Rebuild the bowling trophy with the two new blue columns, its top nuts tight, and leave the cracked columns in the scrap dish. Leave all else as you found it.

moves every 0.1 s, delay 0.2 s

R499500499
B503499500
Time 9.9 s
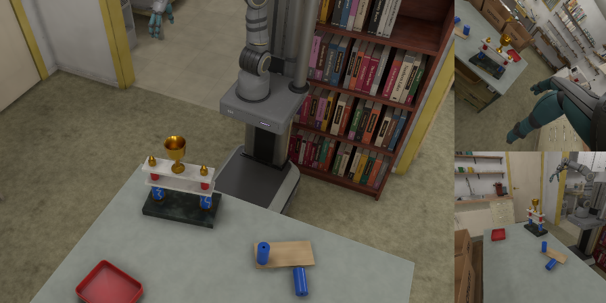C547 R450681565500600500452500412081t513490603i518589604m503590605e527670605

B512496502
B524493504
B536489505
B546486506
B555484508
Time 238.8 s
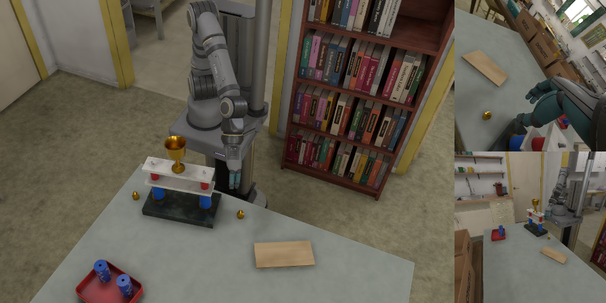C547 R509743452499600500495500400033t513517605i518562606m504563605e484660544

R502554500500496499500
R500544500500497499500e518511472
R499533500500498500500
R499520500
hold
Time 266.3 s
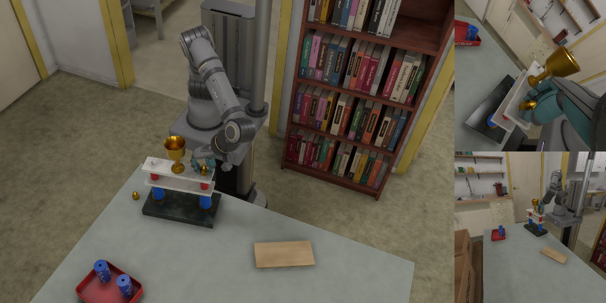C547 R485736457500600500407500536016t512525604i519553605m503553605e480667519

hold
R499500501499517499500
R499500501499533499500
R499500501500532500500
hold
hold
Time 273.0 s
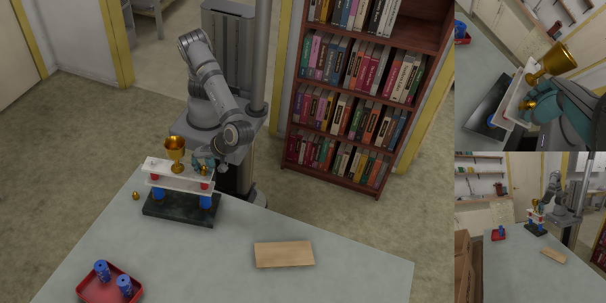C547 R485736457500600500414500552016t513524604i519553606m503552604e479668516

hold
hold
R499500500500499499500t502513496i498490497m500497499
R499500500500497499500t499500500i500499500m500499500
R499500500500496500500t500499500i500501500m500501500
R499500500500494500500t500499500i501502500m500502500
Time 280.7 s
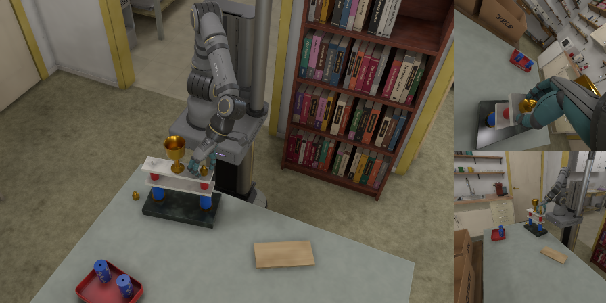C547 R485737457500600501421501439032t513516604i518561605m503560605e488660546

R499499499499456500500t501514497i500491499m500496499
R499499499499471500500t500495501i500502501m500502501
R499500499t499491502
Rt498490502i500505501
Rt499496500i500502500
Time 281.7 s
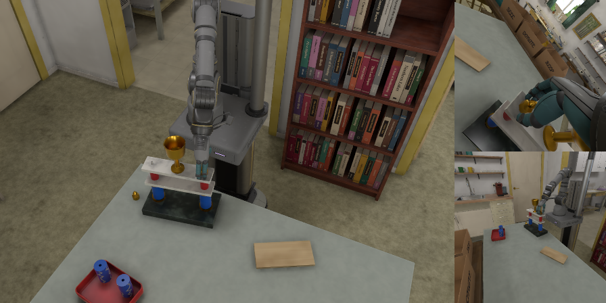C547 R485736457500600499485500401028t513519605i518560606m503560606e486661556

R499500500501504500500t500504500i500497500m500499500
R499500500500504500500t500504500i500498499
R499500500500504500500t500504499i499494498m500497499
R499500500500504500500t501513496i499487496m500493497
R499500500500507500500t502520492i499483494m501490496
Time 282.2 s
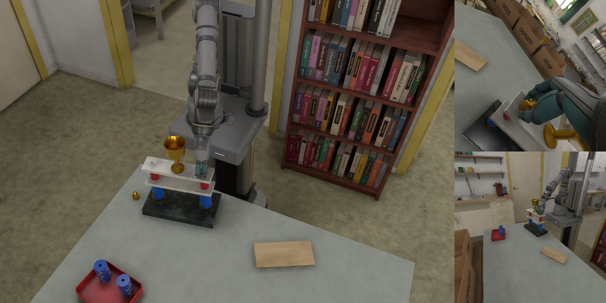C547 R485736457500600500480500402020t513524605i518556606m503556606e487661556

R499500500500521500500t503522491i499483494
R498500500500538500500t503522491i499483494m501491497
R498500500500537500500
R497499500500524500500t506521492m500490496
hold
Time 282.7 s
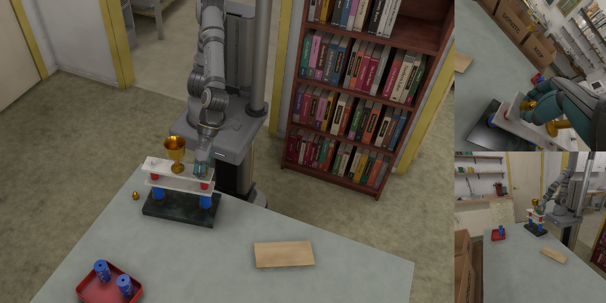C547 R485736457500600500452500412016t510526604i519553605m504555605e490661555

hold
Rt508522491
R498500501500501500500
R498500501500514500500
R498500501500532500500
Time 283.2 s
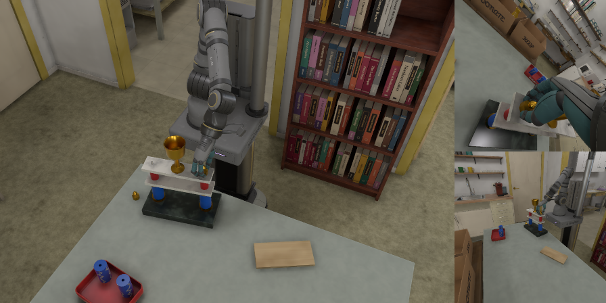C547 R485736457500600500440500420016t510525604i519553605m503555605e490661552

R498500501500535500500
R497499501500524500500t509522492
hold
hold
hold
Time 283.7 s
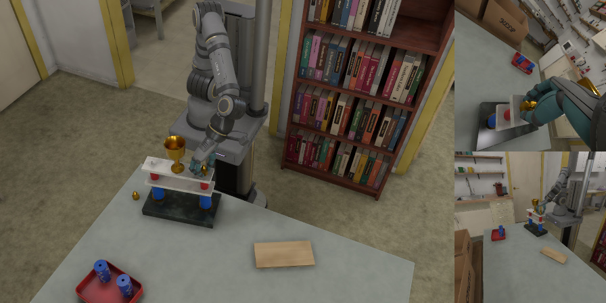C547 R485737456500600499417500444016t510525604i519552605m503554605e488660545

R498500501501520500500t509523491m500492497
R498500501501536500500
R498500501500534500500
R498500501500519500500
Rt512523491
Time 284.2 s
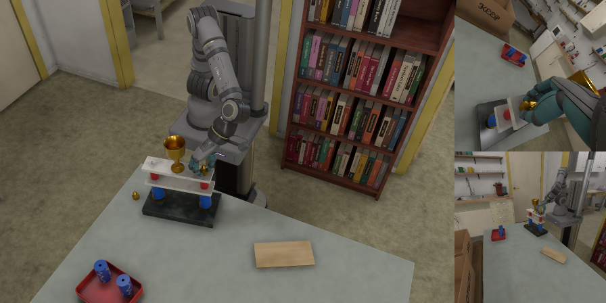C547 R485736457500600500406500467016t510525604i519553605m503553605e484661539

hold
Rt514523491i497484494
R499500501500503500500t514528488i497481492m501491497
R499500501500512500500t514535481i497476488m501488495
R499500501500522500500t514536480i499475488
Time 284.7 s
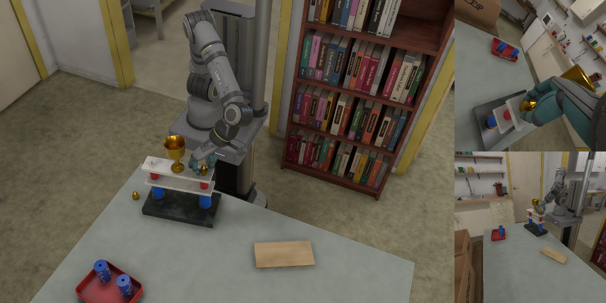C547 R485737457500600500403500476016t509525604i519553605m503553605e482661534

R499500500501520500500t514537480
R499500500i497474487
Rt514536479
Rt515537479i498475488
R499500500500501499500
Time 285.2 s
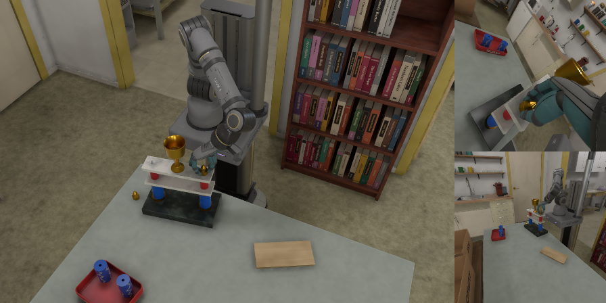C547 R485737457499600500400499497015t509525604i519552605m504553605e479663527

hold
R499500500500503499500
R499500500500512500500
R499500500500522500500t516536479i497474487m500488494
R499500500500520500500
hold
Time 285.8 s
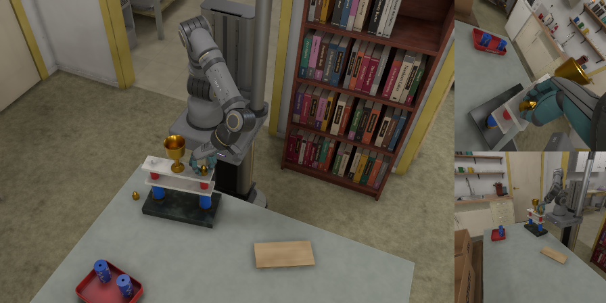C547 R485736457500600500400500501015t509526604i519553605m504553605e479664526

R499500501
hold
Rt517537478m501488495
R499500501500503500500
R499500501500513499500
R499500501500522499500
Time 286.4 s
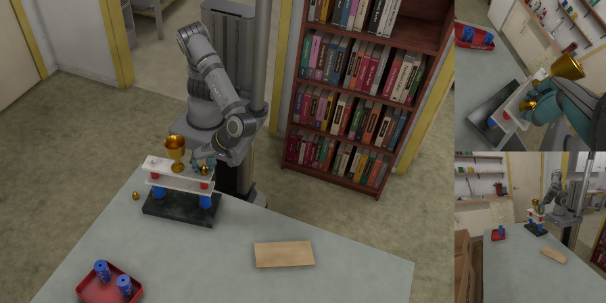C547 R485737457500600500401500517015t510525604i519553605m503553605e478665522

R499500500500521500500
hold
hold
hold
R499500501500500499500t513529487i497479491m500491496
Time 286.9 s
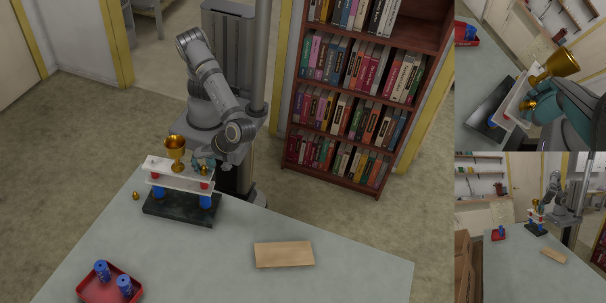C547 R485737457499600500407499537015t510526604i520553605m503553605e477668517

R499500501500499499500t506511497i498493498m500497499
R499500501500498499500t500499500i499501500m500501500
R499500500501495500500t500499500i499502500m500502500
R499500500501485500500t501499500i500502500m500502500
R499500500500473500500t501498500i500502500m500502500
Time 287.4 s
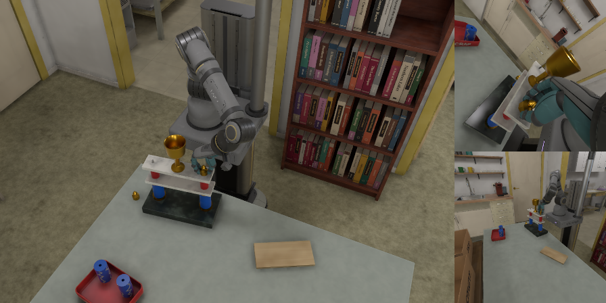C547 R485736457500600499407500536017t509524604i520553606m503554605e477667518

R499500500500461499500t502494500i500506500m500505500
R500500500500453499500t502493500i499508500m500506500
R500500500500449500500t502495500i499508500m500504500
R500500500500448500500t502499500i498506500
R499500500500448500500i498504500
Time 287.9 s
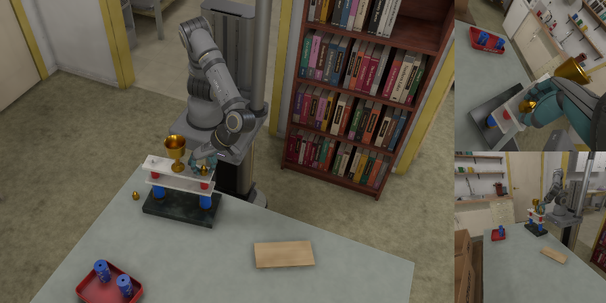C547 R485737457500600500400500494027t511519604i519558605m503559605e480663528

R499500500500448500500i498502500
R500499499499453500500i499500500
R500499499499460500500i500499500
R499499498499474500500i500498500
R499499499i501497500
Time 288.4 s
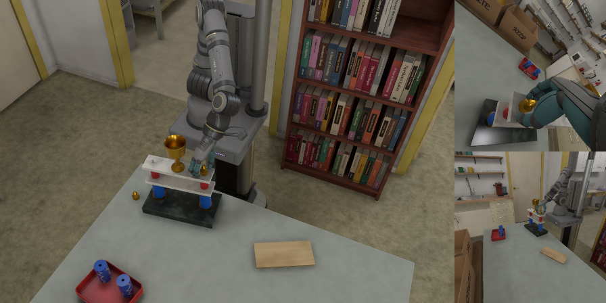C547 R485737457500600501434500425033t512517604i516565605m503561605e490660551

R499500499500496500500
Ri501498500
R499500500
hold
R499498500t500499500i500501500m500502500
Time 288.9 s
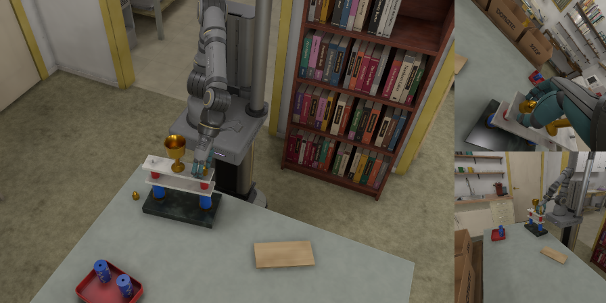C547 R485736457500600500453500412031t512518604i517561605m503561605e491661554

R499490500
R499479500
R499463500
R498450500
R495441500
R490439501
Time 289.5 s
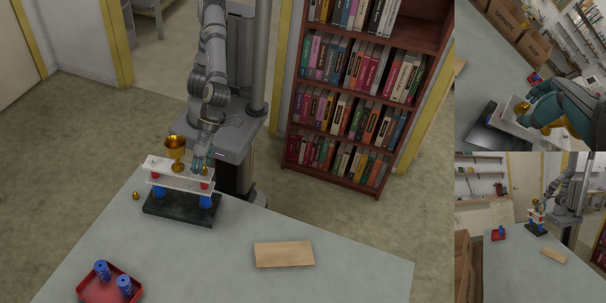C547 R485730457500600500452500412033t512517604i517562605m503562605e491661557

R480446504500499500500
R469457506
R457473509500499500500
R448486511501499500500
R441500513
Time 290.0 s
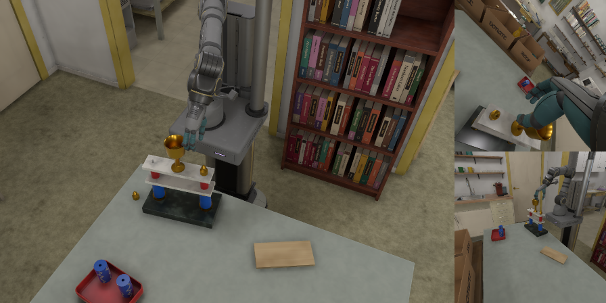C547 R479706458500600499453500412033t512517604i517562605m503563605e491662561

R437509514
R436516514
R436519514500499500500
R438524513
R441530513
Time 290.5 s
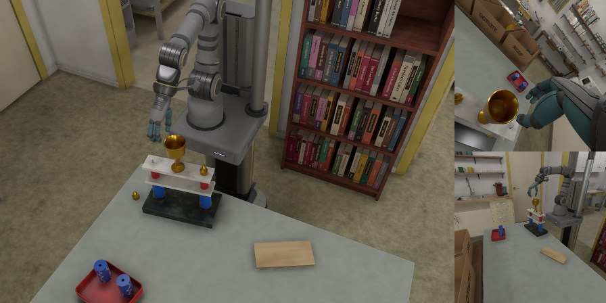C547 R454705464500600500454500411033t512517604i517562605m503563605e489662563

R448538511
R456546510500499501500
R467555507
R477561505
R488565502
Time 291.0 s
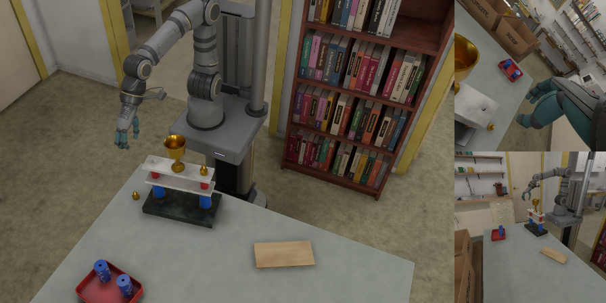C547 R430719470501600500455500411033t512517604i517562605m503563605e483661557

R494566501500499500500
R498564500
R499562500
R499559501
R499557501
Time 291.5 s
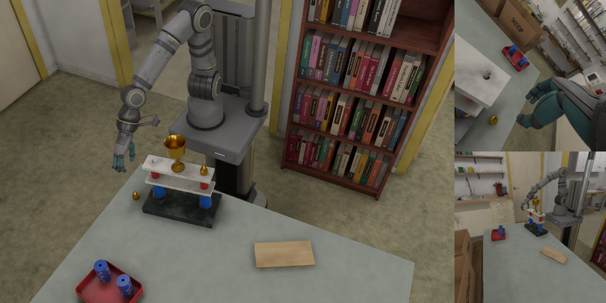C547 R424747471501600500457500410033t512517604i517562605m503563605e477660545

R499549501
R499538500
R499523499
R499510499
hold
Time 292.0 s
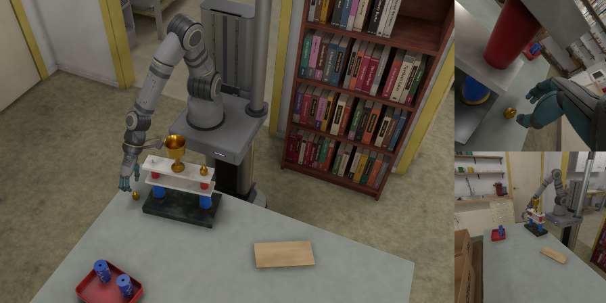C547 R424771471501600501457501410033t512517604i517562605m503563605e471664528

hold
hold
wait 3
R500499499
hold
hold
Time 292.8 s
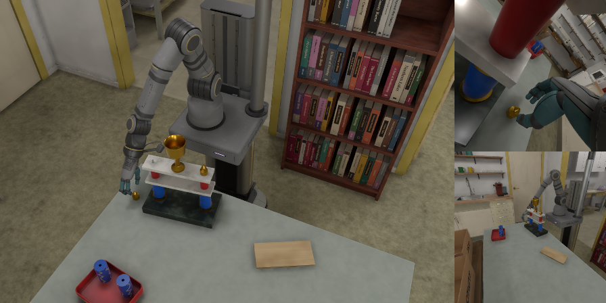C547 R424774471500600500457500410033t512517604i517562605m503563605e470665526

hold
R500507501
R500515501e494506490
R500522501e492509483
R500524500
R500523500
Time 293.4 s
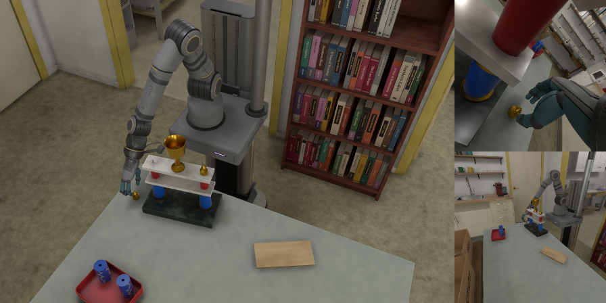C547 R424776471500600500457500410033t512517604i517562605m503563605e469666524

R500520500
R499513500
hold
hold
R500500500
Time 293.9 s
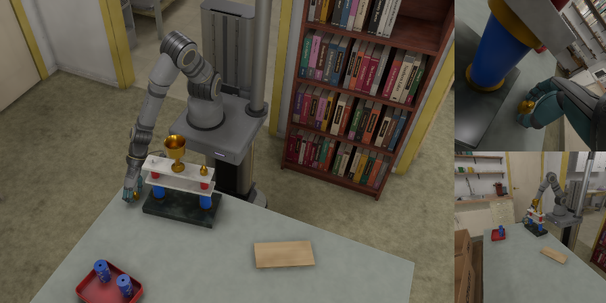C547 R424785471500600500457500410033t512517604i517562605m503563605e467671516

hold
Rt500502500i500498500m500497500
Rt500504500i500495500m500495500
hold
Rt500504500i500495500m500495500
Ri500495500m500495500
Rt500503500i500495500m500495500
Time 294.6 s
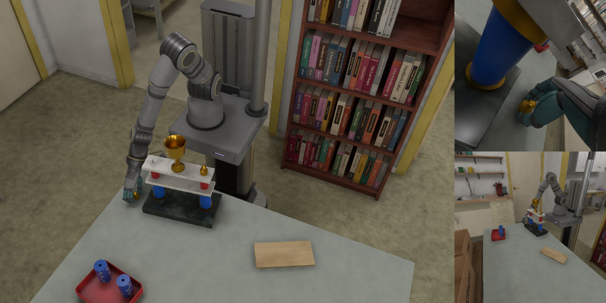C547 R424785471500600500457500410026t512520604i517558605m503559605e467671515

Ri500495500m500495500
Rt500498500i500501500m500495500
Rm500495500
Rt501504499i500497499m500500499
Rt501510498i500493498m501500499
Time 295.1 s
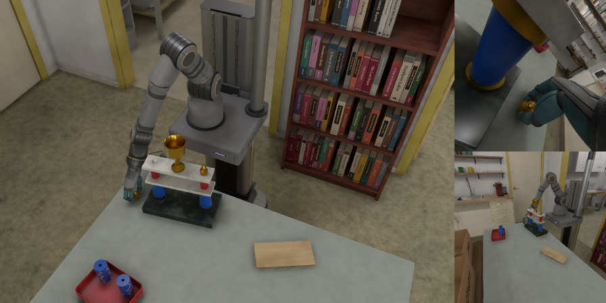C547 R424785471500600500457500410020t512521604i518554606m503552605e467671515

hold
R500498500t500507499i500495499
R500492500501499500500t500508499i500494499m500498499
R500482500500497500500t501509498m500497499
R500467499500492500500i499493498
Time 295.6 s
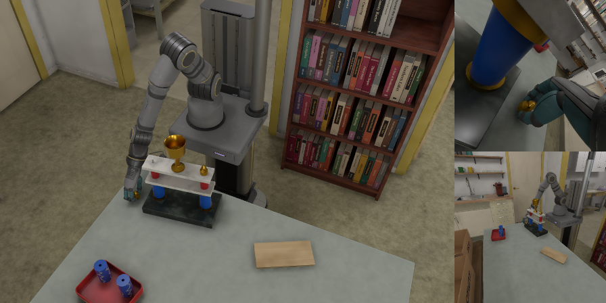C547 R424785471500600500457500410018t513522604i518553605m504552605e467671515

R499454499500487500500t501510498i499492498m500496499
R499443499500482500500
R498437500500480500500t501512497i500491497
R499435501501479500500t502514497i500490497m500496499
R500434501501478500500t502514496m500496498
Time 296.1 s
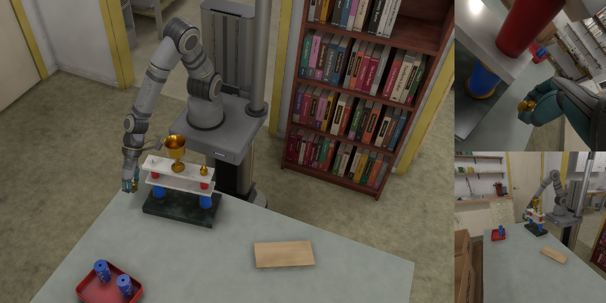C547 R424770471500600500470500405018t512522604i518553606m504552605e469664528

R501435501501478500500
R503437501501478500500
R512447499501478500500
R522458497501477499500
R534472495501477499500
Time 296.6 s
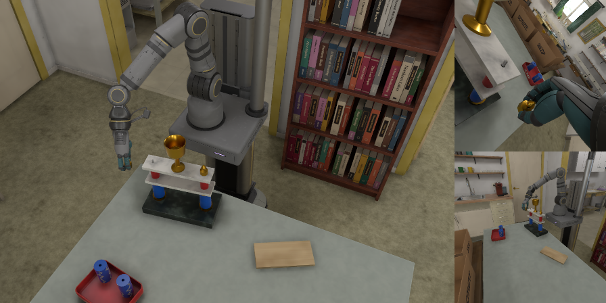C547 R425741471500600500502500400017t512523604i519553606m503551605e475661542

R542482494500477499500
R542490494500480500500
R537496495500483500500
R524504496500489499500
R513510498500494499500
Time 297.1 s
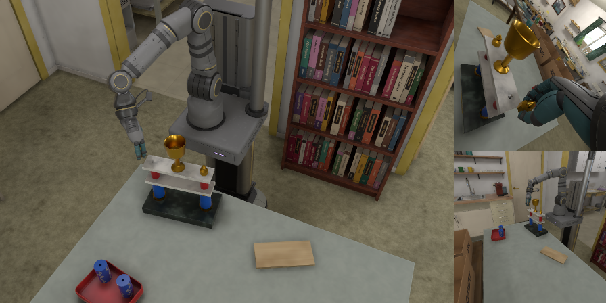C547 R439729469500600500535501406017t512523604i519553606m503551605e478660547

R504510499
hold
hold
hold
hold
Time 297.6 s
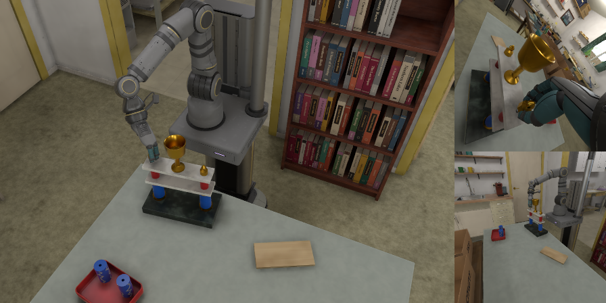C547 R446731468500600500545500411017t512523604i519553606m503551605e479660547

hold
R501502499
R502503499
R502504499
R500504499
R500505499
R499507500
